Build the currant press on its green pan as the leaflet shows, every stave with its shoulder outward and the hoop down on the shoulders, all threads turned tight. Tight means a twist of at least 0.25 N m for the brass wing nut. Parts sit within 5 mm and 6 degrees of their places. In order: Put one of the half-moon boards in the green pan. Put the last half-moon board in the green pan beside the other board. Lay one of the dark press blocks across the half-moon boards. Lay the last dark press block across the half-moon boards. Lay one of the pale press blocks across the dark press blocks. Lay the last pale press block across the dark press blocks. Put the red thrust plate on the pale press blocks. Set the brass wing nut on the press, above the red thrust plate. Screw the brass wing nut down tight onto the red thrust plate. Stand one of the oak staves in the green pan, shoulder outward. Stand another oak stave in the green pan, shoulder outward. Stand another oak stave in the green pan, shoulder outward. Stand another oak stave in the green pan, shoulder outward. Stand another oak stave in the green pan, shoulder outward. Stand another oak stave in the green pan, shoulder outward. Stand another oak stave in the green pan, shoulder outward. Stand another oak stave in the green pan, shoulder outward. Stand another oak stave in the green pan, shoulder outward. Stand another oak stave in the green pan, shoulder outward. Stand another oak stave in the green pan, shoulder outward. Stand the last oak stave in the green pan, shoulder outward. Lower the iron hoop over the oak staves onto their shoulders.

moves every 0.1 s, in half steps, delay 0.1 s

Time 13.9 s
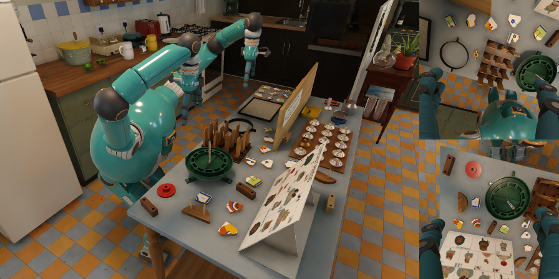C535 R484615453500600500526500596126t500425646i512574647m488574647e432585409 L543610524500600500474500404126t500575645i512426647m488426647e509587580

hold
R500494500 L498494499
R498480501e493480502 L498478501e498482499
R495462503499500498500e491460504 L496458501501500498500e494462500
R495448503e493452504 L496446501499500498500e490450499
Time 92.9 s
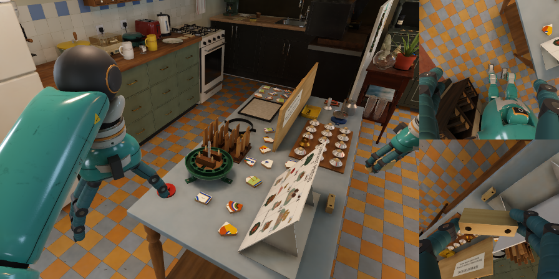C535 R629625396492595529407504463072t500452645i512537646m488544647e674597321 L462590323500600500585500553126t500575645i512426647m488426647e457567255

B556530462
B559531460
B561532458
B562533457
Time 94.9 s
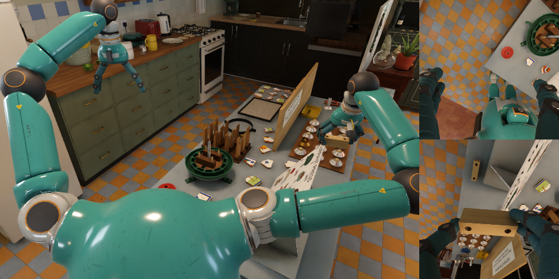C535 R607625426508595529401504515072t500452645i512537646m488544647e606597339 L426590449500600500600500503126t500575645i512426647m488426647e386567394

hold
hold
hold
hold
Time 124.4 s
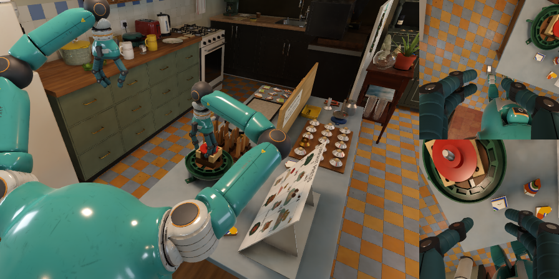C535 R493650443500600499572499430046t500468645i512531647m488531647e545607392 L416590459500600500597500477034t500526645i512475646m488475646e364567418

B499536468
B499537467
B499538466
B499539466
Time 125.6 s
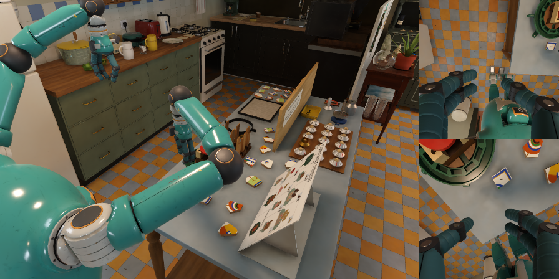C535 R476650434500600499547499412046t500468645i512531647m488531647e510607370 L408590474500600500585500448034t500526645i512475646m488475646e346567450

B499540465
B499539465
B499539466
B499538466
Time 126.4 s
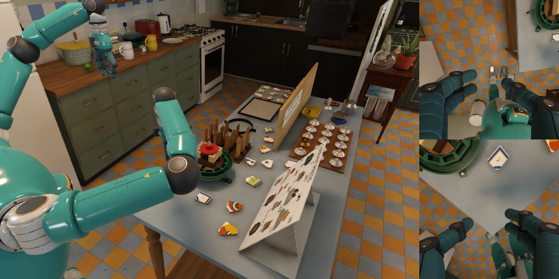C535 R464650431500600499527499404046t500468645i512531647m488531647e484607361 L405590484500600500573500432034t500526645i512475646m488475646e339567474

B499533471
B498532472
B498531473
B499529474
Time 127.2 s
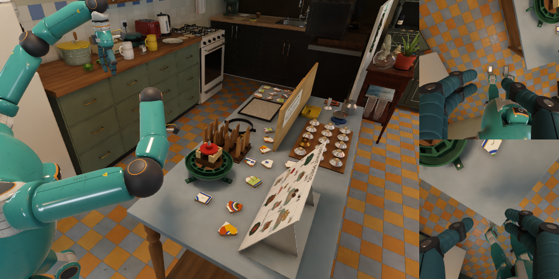C535 R454650431500600499512499401046t500468645i512531647m488531647e462607358 L404590492500600500561500421034t500526645i512475646m488475646e338567493

B499521482
B499519484
B499517485
B500515487
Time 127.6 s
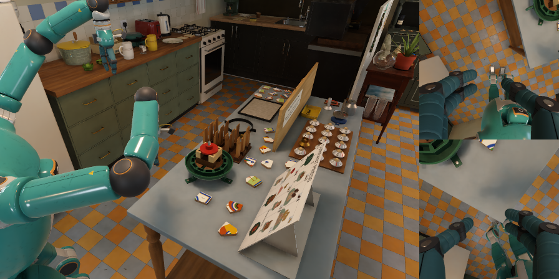C535 R450650431500600499506499400046t500468645i512531647m488531647e452607358 L404590495500600500556500417034t500526645i512475646m488475646e338567501

B500513488
B499511490
B499509492
B500507494
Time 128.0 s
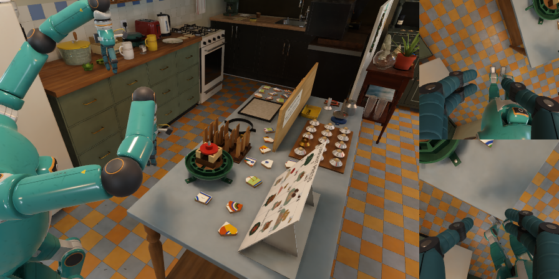C535 R448650432500600499503499400046t500468645i512531647m488531647e449607359 L404590497500600500554500416034t500526645i512475646m488475646e338567504

B500505496
B500503498
B500501498
B503502496
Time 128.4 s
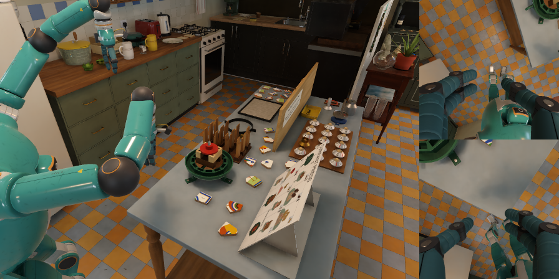C535 R448650432500600499502499400046t500468645i512531647m488531647e447607359 L404590498500600500553500415034t500526645i512475646m488475646e338567506

B507506492
B511510487
B515514483
B519517478
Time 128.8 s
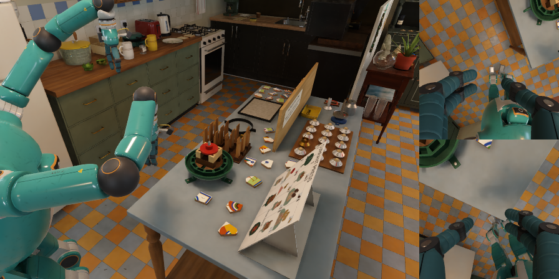C535 R450650432500600499499499400046t500468645i512531647m488531647e447607359 L409590499500600500550500414034t500526645i512475646m488475646e342567509

B522520474
B526523470
B529525466
B532527462
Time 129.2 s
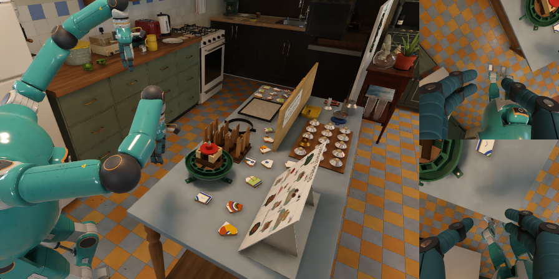C535 R456650435500600500491500400046t500468645i512531647m488531647e448607362 L421590505500600500543500410034t500526645i512475646m488475646e354567519

B535530459
B537532457
B539533455
B541534453
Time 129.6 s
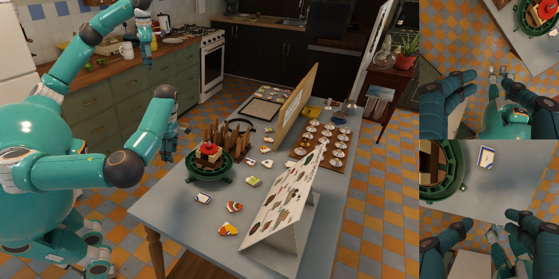C535 R468650437500600500476499403046t500468645i512531647m488531647e449607367 L443590512500600500529500404034t500526645i512475646m488475646e381567537

B542536452
B543536451
B544536450
B544536450
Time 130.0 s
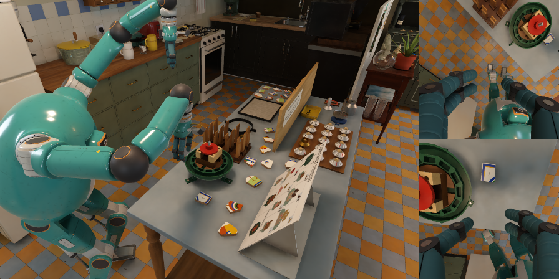C535 R479650438500600500464499407046t500468645i512531647m488531647e451607370 L464590516500600500517500401034t500526645i512475646m488475646e402567547

B543537450
B542536451
B541535452
B539533454
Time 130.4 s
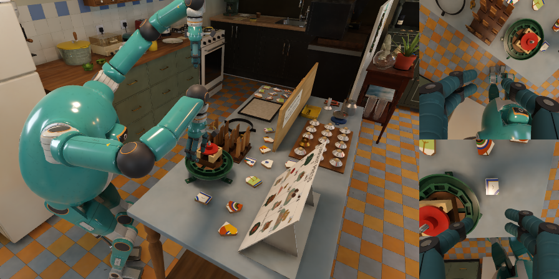C535 R492650437500600500450499413046t500468645i512531647m488531647e453607374 L488590516500600500502500400034t500526645i512475646m488475646e433567556

B537532457
B535530460
B533528462
B530525465
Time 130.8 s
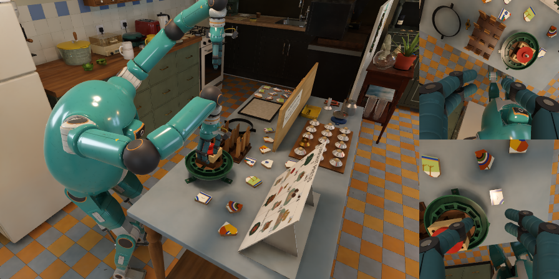C535 R503650435499600500438499421046t500468645i512531647m488531647e457607378 L511590513500600500487500401034t500526645i512475646m488475646e466567561

B526523469
B523520473
B519517477
B515514482
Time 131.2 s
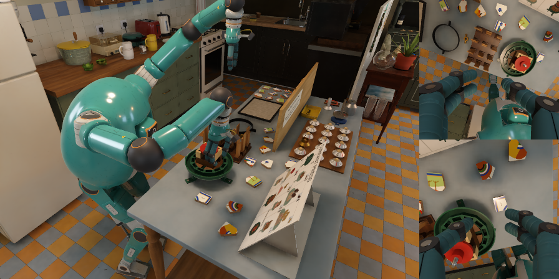C535 R510650433499600500432499426046t500468645i512531647m488531647e459607380 L524590510500600500480500402034t500526645i512475646m488475646e480567561

B511511487
B508507491
hold
hold
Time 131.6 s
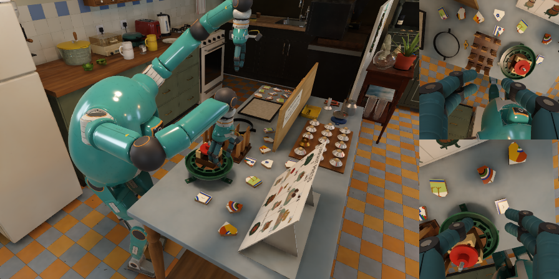C535 R513650432499600500430499429046t500468645i512531647m488531647e460607381 L529590509500600500476500403034t500526645i512475646m488475646e489567561

hold
hold
hold
hold
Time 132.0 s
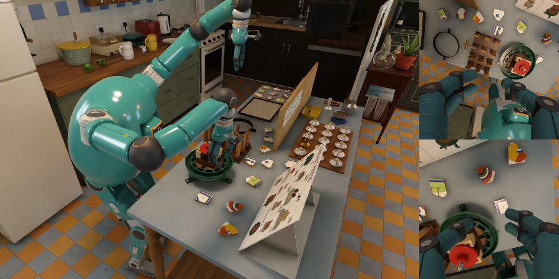C535 R512650431499600500430499429046t500468645i512531647m488531647e460607381 L529590508500600500476500403034t500526645i512475646m488475646e489567561

hold
hold
L502508507500498500500
L506522514501496502500
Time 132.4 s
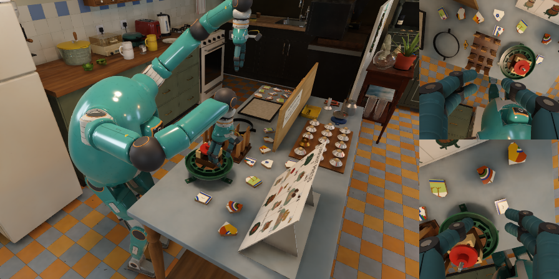C535 R512650431499600500430499429046t500468645i512531647m488531647e460607381 L529590508500600500476500403034t500526645i512475646m488475646e489567561

L511540526503492505500
L516556538502488507500
L521574552502484509500
L522586560504480509500
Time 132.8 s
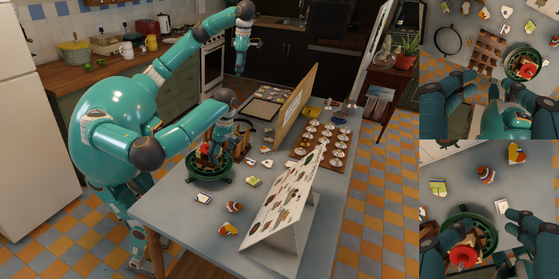C535 R512650431499600500430499429046t500468645i512531647m488531647e460607381 L532600515496600501483501401034t500526645i512475646m488475646e491570567

L524590563505478510500
L524590563505480510500e504532545
L523592565507480510500
L524592563508480509500
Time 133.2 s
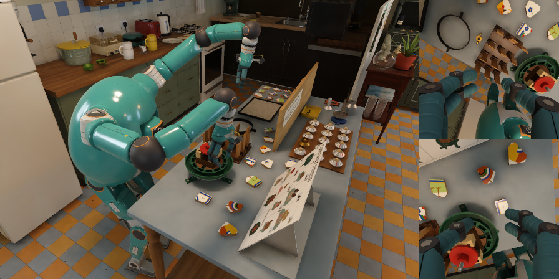C535 R512650431499600500430499429046t500468645i512531647m488531647e460607381 L537623531487599505501505400034t500526645i512475646m488475646e493580580

L523596557506482508500
L519600551504484507500
L516606540505488505500
L511608528505492504500e511536513
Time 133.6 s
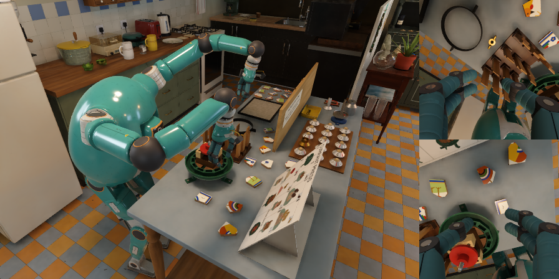C535 R512650431499600500430499429046t500468645i512531647m488531647e460607381 L541642541481598506511509401034t500526645i512475646m488475646e495587585

L506612516e510532509
L502612507500498500500
L501614502
L502608501
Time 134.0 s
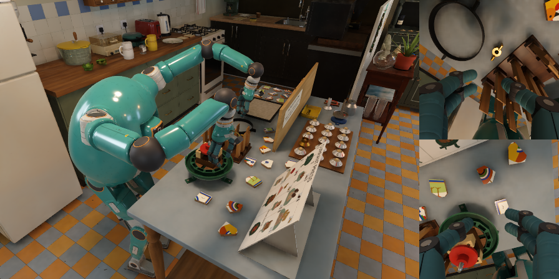C535 R512651431499600500430499429046t500468645i512531647m488531647e460607381 L542666544479598507514511402035t500526645i512475646m488475646e497595588

L500596500
L501580498
L501556498
L500532500
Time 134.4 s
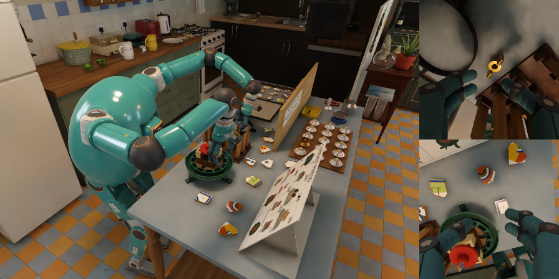C535 R512650431499600500430499429046t500468645i512531647m488531647e460607381 L542686544479598507514510402035t500526645i512475646m488475646e501604587

L500514500
L500504500
hold
hold
L499512496e505498491
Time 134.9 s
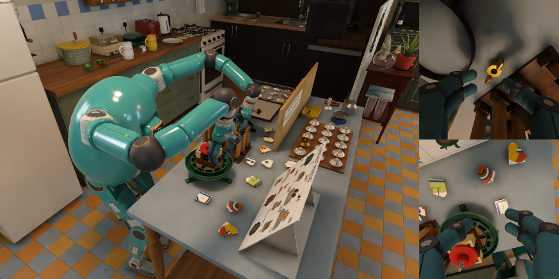C535 R512650431499600500430499429046t500468645i512531647m488531647e460607381 L542689544479598507514510402035t500526645i512475646m488475646e501606587

L496524491
L496536491
L497544495
L499540498
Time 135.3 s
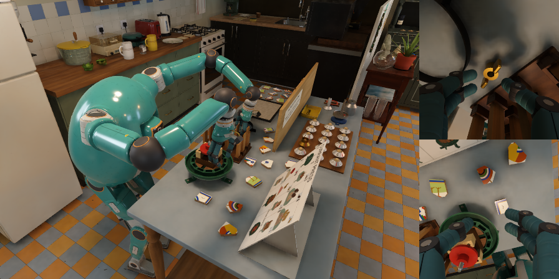C535 R512650431499600500430499429046t500468645i512531647m488531647e460607381 L541694543479598507514510402035t500526645i512475646m488475646e502607585

L499530498
L500516500
hold
hold
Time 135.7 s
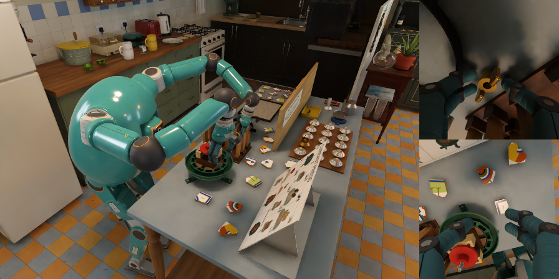C535 R512650431499600500430499429046t500468645i512531647m488531647e460607381 L541700542479598507514510402035t500526645i512475646m488475646e504611584

hold
Lt500492500i500508500m500508500
Lt500489500i500511500m500511500
Lt500488500i500511500m500511500
Lt500498499i500501499m500501499
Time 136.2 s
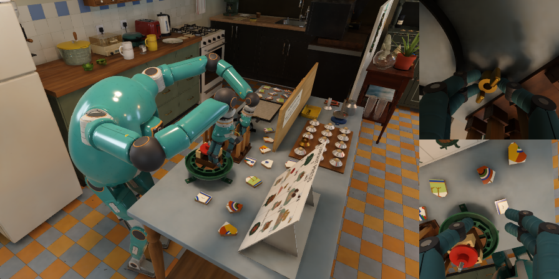C535 R512650431499600500430499429046t500468645i512531647m488531647e460607381 L541700542480598507514510402020t500519646i512482646m488481647e504611584

Lt500492496i500504498m500506497
Lt500484492i500511495m500513494
Lt500481490i500514494m500516493
Lt500479491i500516494m500518494
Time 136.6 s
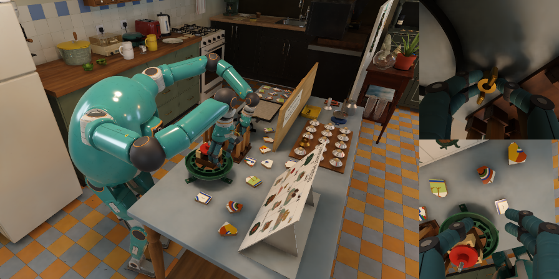C535 R512650431499600500430499429046t500468645i512531647m488531647e460607381 L541701542479598507514510402017t500517644i512484646m488482646e504611584

Lt500480491m500518494
Li500516494
R495502496 L500492500t500479490m500518493
R489502488 L500480500i500517493m500519492
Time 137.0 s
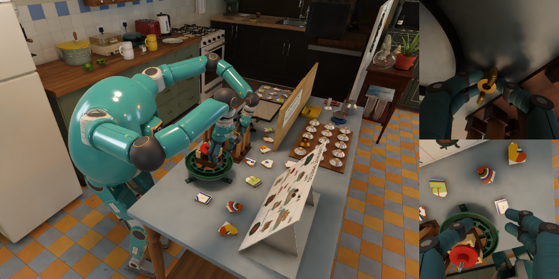C535 R512651431499600500430499429046t500468645i512531647m488531647e460607381 L541700542479598507514510402016t500516644i512484645m488483646e503611584

R476504474 L500456500
R458508457 L499430498
R442510440 L499406498
R431512428 L499388498e481450509
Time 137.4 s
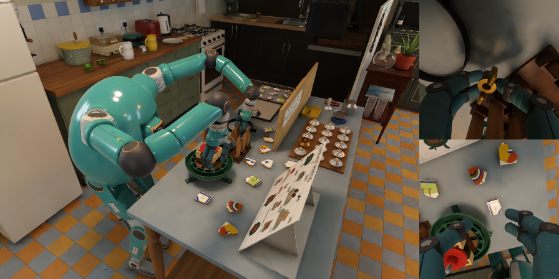C535 R505652424500600500430500429046t500468645i512531647m488531647e454608376 L541689542480598507514510402016t500516644i512484645m488483646e502607586

R423514422 L491382487e482450503
R422514417500500500500 L482388468e488452492
R422514417 L466412443e498460479
R421514419 L455438416500498500500e505468466
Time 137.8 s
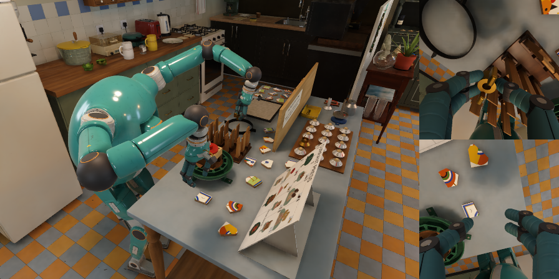C535 R489655407500600500430500429046t500468645i512531647m488531647e433607363 L538665537480598507515510402016t500516644i512484645m488483646e498596586

R428512425 L447460402500496500500
R439512437 L443476394
R454508451 L441484394499498502500
R470504468500500500500 L441482392499496502500
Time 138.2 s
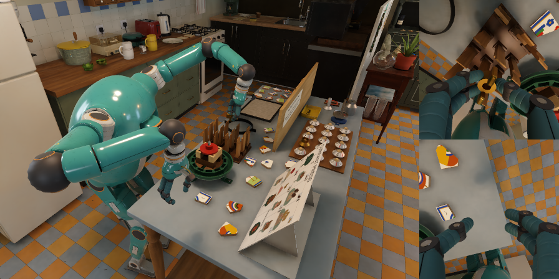C535 R473657391500600500430500429046t500468645i512531647m488531647e406603358 L525656513480598507516510402016t500516644i512484645m488483646e501590574

R484502483e480494503 L441482394500496500500e507472425
Re491500502 L439484393e504470420
R499500498 L441482394500496500500e503480418
L443484394e501488417
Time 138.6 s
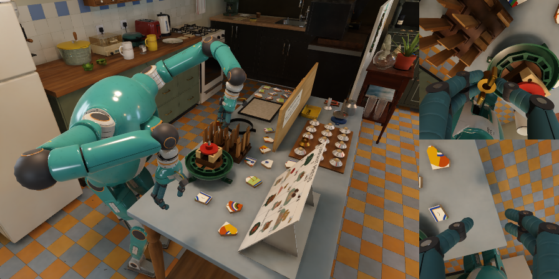C535 R471658389500600500430500429046t500468645i512531647m488531647e403602358 L513653493479598507518511402016t500516644i512484645m488483646e502585562

L447480402498498499500e494484419
L453490418500498500500e494492427
L467494441e493496450
L483502466498498499500e496498472
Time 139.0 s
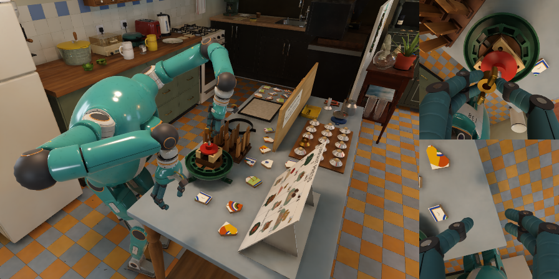C535 R471658389500600500430500429046t500468645i512531647m488531647e403602358 L502650473479598507520511403016t500516644i512484645m488483646e501583544

L492508485
hold
hold
hold
L499508502501500498500
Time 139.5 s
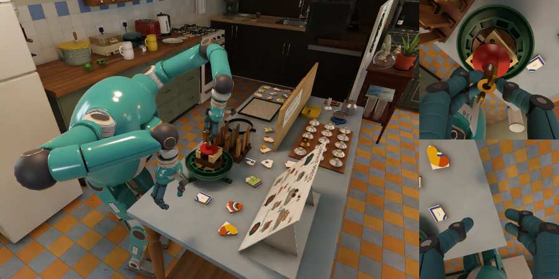C535 R471658389500600500430500429046t500468645i512531647m488531647e403602358 L500651470480598506521510403016t500516644i512484645m488483646e501583540

L499518502503500497500
L499522502
L500520500501502498500
L500514500500510500500
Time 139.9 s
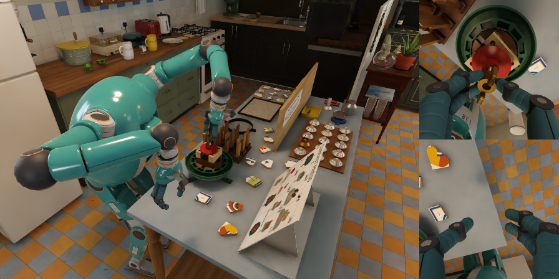C535 R471658389500600500430500429046t500468645i512531647m488531647e403602358 L500654470481598507521511403016t500516644i512484645m488483646e501584539

L500508500500520500500
L498504499499540498500
L496502499499560498500
L497502497500578500500
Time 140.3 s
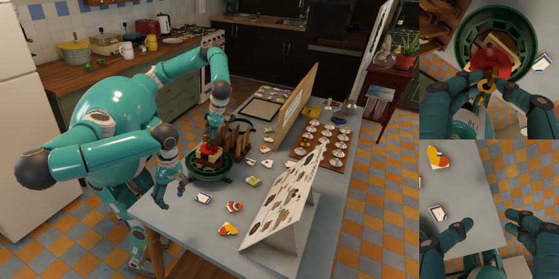C535 R471658389500600500430500429046t500468645i512531647m488531647e403602358 L500656470483598510505511401015t500516644i512484645m488483646e502585538

L496502499502590501500e500508479
L496500499500596500500
L496500499500600500500
L496502501500598500500e501504496
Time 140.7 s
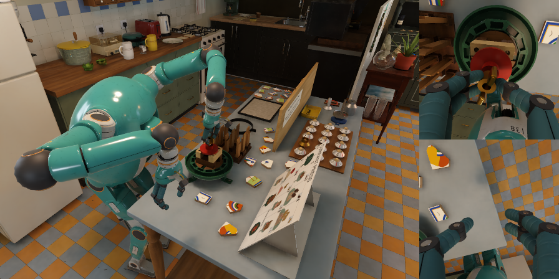C535 R471658389500600500430500429046t500468645i512531647m488531647e403602358 L500656470493598517444510418015t500516644i512484645m488483646e502588534

L496502501500594500500
L498500501500582500500
L498500501500566500500
L498500499501544498500
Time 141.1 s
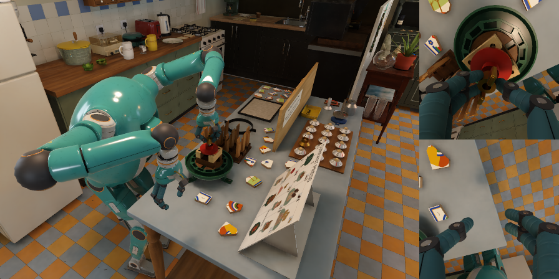C535 R471658389500600500430500429046t500468645i512531647m488531647e403602358 L499656470505598518405510472015t500516644i512484645m488483646e503589534

L500500500501526498500
L500500500500514500500
hold
hold
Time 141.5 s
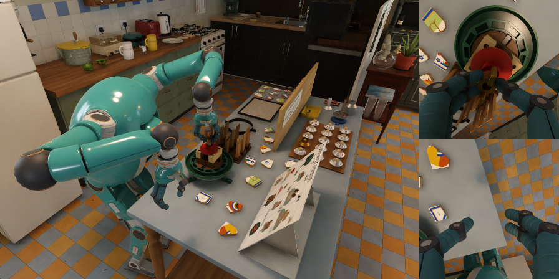C535 R471658389500600500430500429046t500468645i512531647m488531647e403602358 L499656470510598516401511496015t500516644i512484645m488483646e503590535

L501502498t500484493i500512495m500515494
Lt500495498i500504498m500505498
Lt500501500i500499500m500499500
Lt500502500i500498500m500498500
Lt500503500i500497500m500497500
Lt500504500i500496500m500496500
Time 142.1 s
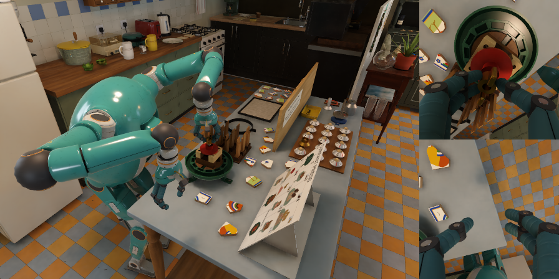C535 R471658389500600500430500429046t500468645i512531647m488531647e403602358 L499657470510598516401511496020t500519644i512482646m488481646e503590535

Lt500514501i500487501m500487500
Lt500514501i500486501m500487500
Lt500511501
Li500494500m500495500
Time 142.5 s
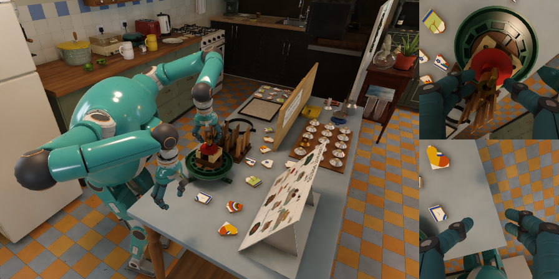C535 R471658389500600500430500429046t500468645i512531647m488531647e403602358 L499657470510598516401511496047t500533645i512469646m488468646e503590535

hold
Lt500501500
L499498502499502502500t500501500
L501494502496512507500
L501492502491524510500
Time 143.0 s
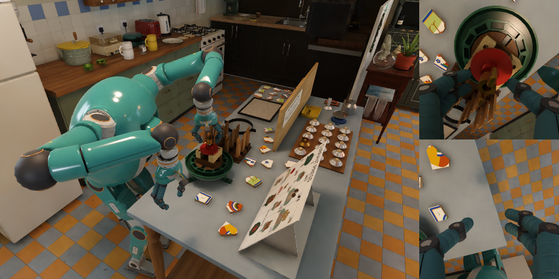C535 R471658389500600500430500429046t500468645i512531647m488531647e403602358 L499657470510598515401510496051t500535646i512466646m488466646e503590535

L501492504488530513500e509508536
L503492505488532513500e508508538
L503494505487530511500
L501502502488526511500
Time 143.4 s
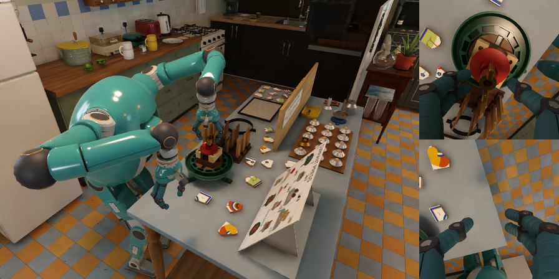C535 R471657389500600500430500429046t500468645i512531647m488531647e402601358 L499654471504600506401503516051t500535645i512466646m488466646e505591542

L506492500494516507500
L511490499498504501500
L513492506500492500500
L515498515500482500500
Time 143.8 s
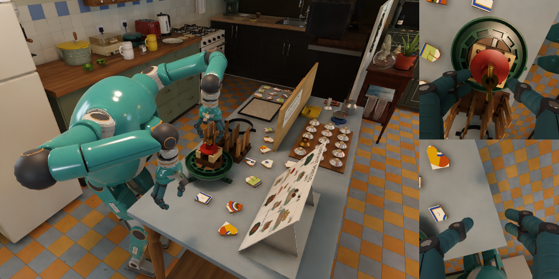C535 R471658389500600500430500429046t500468645i512531647m488531647e403601358 L500653471499600500404499529051t500535645i512466646m488466646e506594545

L519502522500480500500
L526502524500480500500
L536500521500478500500
L540500513500478500500
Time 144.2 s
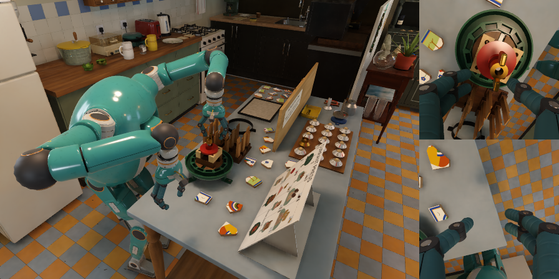C535 R471658389500600500430500429046t500468645i512531647m488531647e403601358 L506653475499600500401499513051t500535645i512466646m488466646e507594551

L540500499500478500500
L537502486501478498500
L527502472501478498500
L512500464500480500500t500496499
